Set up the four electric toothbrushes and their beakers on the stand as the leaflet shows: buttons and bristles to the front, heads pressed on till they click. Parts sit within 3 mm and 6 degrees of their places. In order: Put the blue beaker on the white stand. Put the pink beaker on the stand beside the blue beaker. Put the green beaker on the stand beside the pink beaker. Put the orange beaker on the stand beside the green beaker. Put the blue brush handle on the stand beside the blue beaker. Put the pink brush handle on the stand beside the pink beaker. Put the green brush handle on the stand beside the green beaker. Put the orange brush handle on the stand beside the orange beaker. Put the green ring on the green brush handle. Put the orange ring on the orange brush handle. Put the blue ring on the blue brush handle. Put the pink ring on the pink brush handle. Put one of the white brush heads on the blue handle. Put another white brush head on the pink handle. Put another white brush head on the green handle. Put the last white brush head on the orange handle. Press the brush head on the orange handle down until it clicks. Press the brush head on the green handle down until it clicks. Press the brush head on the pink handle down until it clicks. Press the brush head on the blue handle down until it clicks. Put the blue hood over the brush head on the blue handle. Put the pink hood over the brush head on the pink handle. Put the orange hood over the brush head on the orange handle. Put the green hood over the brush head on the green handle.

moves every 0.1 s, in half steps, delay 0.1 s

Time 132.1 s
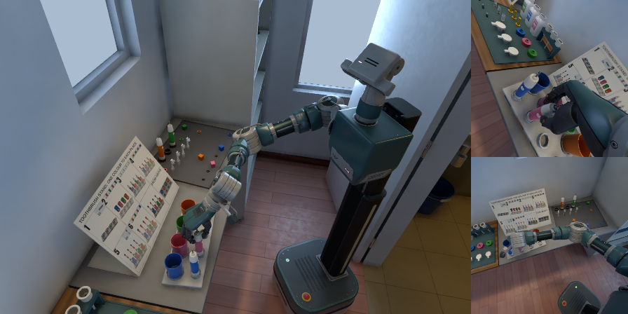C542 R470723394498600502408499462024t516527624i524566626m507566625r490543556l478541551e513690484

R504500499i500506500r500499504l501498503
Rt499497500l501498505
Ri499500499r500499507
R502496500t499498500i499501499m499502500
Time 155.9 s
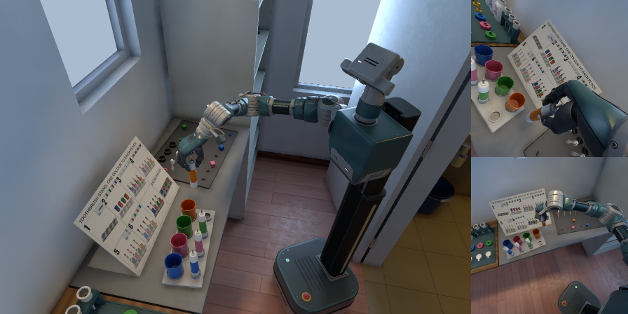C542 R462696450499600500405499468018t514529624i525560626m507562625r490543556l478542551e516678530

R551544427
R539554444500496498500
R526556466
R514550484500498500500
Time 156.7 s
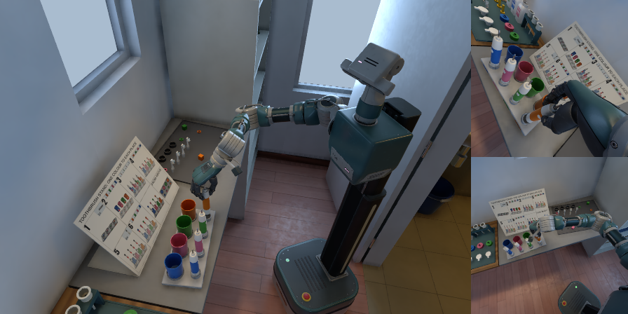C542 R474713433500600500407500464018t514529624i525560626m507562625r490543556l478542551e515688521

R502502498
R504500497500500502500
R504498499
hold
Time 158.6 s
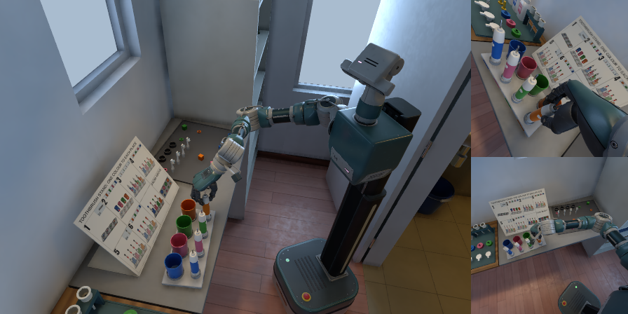C542 R474721433499600499407499463018t515528624i524561626m506562625r490543556l478542551e516690522

hold
hold
hold
R504500497500506500500
R504500499500508500500t502518495i497488496m500493497
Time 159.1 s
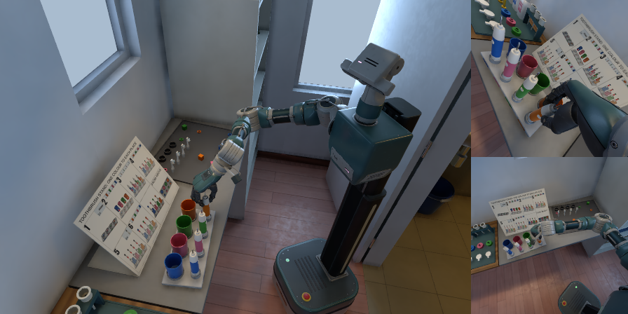C542 R474722433499600499407499463018t515528624i524561626m506562625r490543556l478542551e517691523

R504500497500506500500t501506499i499496499m500497499
Rt500499500i500501500m500501500
Ri500501500
R502500500t501499500i500502500m500502500
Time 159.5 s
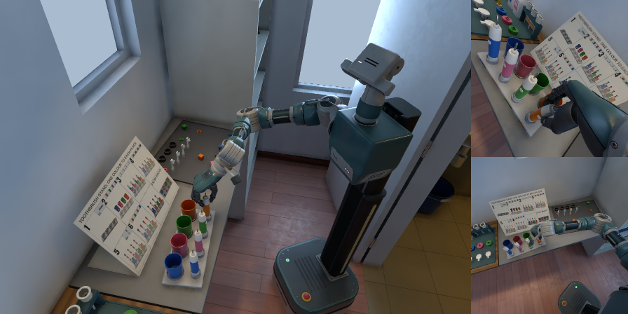C542 R474722433500600499406499467021t514526625i524562626m506563625r490543556l478542551e516691522

Rt501498500i500502500m500502500
Rt501495500i500507500m500506500r500499501l500499501
Rt500494499i500509499m500507500r500499502l500500503
Rt500497499i499506499m500505500r500498506l500499503
Rt500501500r500499504l501497504
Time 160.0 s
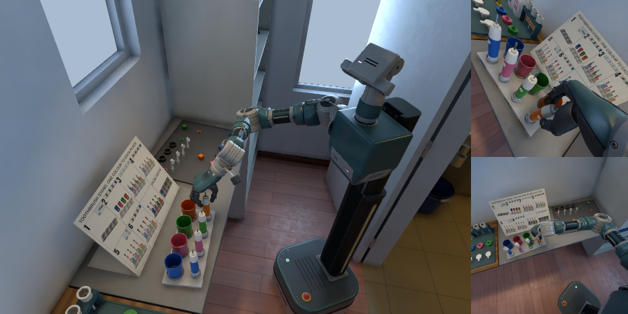C542 R474722433500600499406499467034t515521624i524570626m506570625r490542557l478541553e517691522

R502496500t500499500i500503500m500503500r500499507l501498504
R502482498t500497500i500504500m500504500l500500503
R502464498t500498500i500503500m500503500r500499503l500501503
R504450497t500493500i500507500m500507500r500500502l501500502
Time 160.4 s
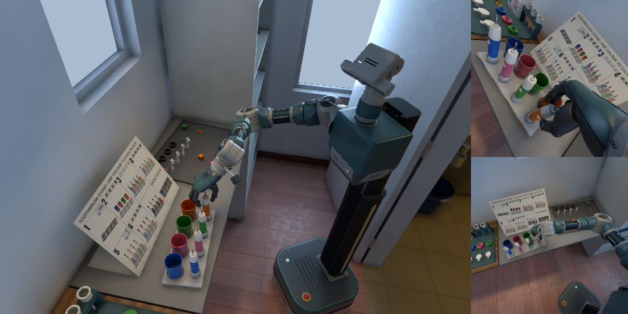C542 R473721433500600499406499467038t515520624i524573625m506573625r490541564l478539557e516691522

R502446502500498500500t500490500i500510500m500510500l501500501
R499452510500496500500l501500501
R496464517500496500500
R498476516500496500500
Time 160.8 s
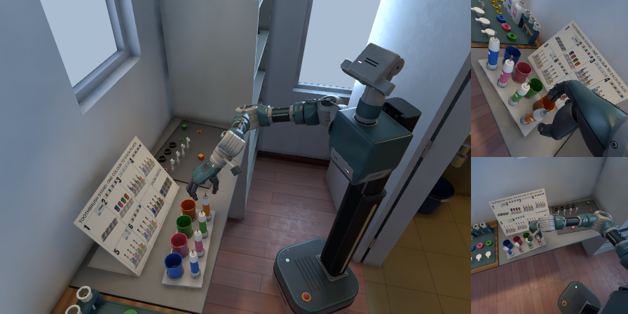C542 R473711434500600499406499466057t515511624i524583625m506583625r490540566l479539559e515687521

R499482510
R501490506
R500494502500498500500
hold
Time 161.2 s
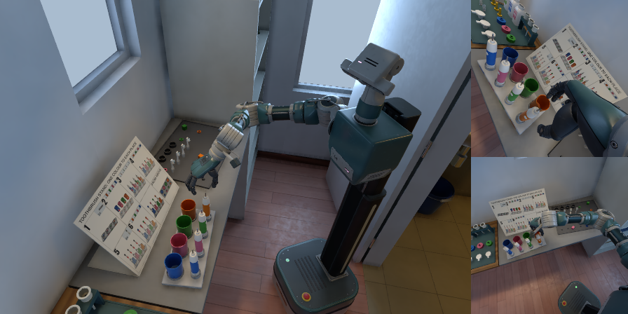C542 R472708436500600499407499464060t515509624i524584625m506584625r490541566l479539560e515685524

hold
hold
Ri500501500m500499500
Rt500495501i498507501m499489497
Rt500487501i495513501m498468479
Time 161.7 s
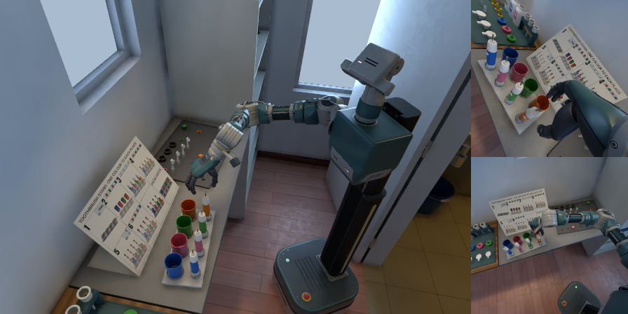C542 R472708437500600499407499463060t515509624i524585625m506583625r490541566l479539560e515685524

Rt500482499i494514499m499463461
Rt501485498i494513497m501476457
Rm501491473
Rt500496499m501499490
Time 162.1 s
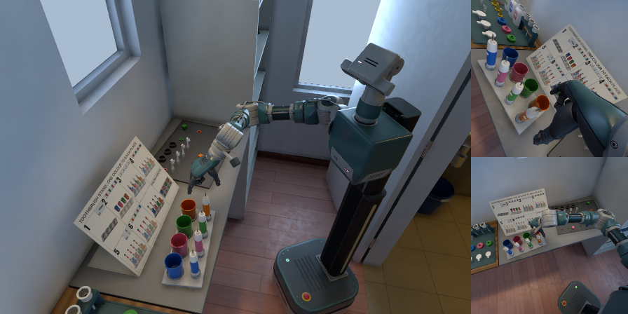C542 R472708437500600499407499463068t515490624i517603624m505545581r490541566l479539560e515685524

Rm501499496
hold
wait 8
R501484508500502500500t500507502i499493502
R497470521500504500500t500513502i499486502
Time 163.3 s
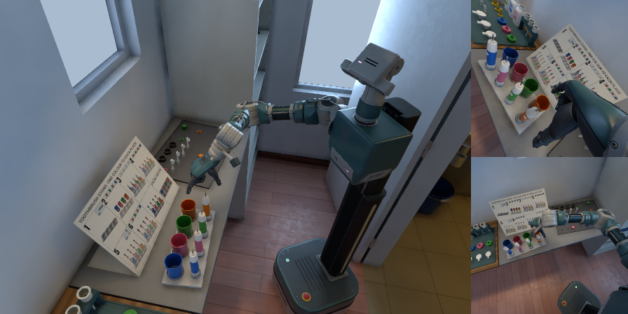C542 R472708437500600499407499463071t515488623i516605624m507543574r490541566l479539560e515685524

R488468546500508502500t500515500i500483496
R481482569502510500500t500511496i500488493
R474498590502512500500t500508492i500490486e527488565
R469510601500516500500t501510485i501489487e534490572
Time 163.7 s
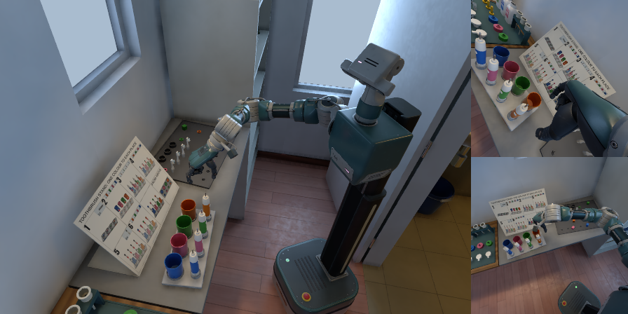C542 R469703445500600499405499468045t515504623i515586621m507543574r490541566l479539560e517683529

R470518605500516500500t501510486i502489491e540494573
R470520605500518500500t501511490i502491496e541496567
R468518605500518500500t500505497i500500499
R468518605500518500500t500507498i500495498m500500498r500500498l500500498
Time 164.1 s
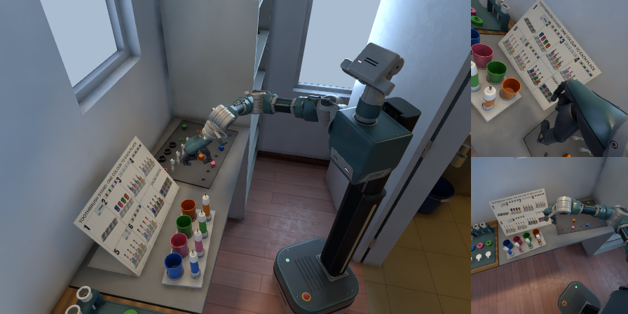C542 R462706467500600499402499479026t516517608i517573608m507543574r490541566l479539560e524681544

R470518605502518500500t500504500i500498500m500501500r500500499l500499500
R470518607502520500500m500500501
R468520605500520500500r500500501l500500501
R468518605500520502500t500500499i500497499m499500500
